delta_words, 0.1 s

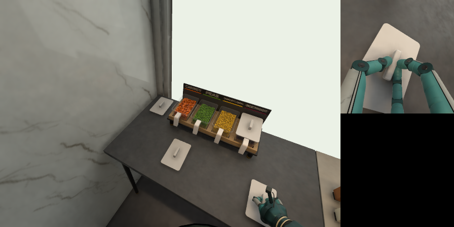R 425 762 207, 33 74 58, 87 0 -49, 8, tips 0 -20 152, 7 4 150, -7 4 148. Base. Camera 1663, 0 71 71, 100 0 0

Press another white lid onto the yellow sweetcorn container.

R right 1 up 42 away 13 ccw 1 open 8t501529483i478481479m517488487 B500500500
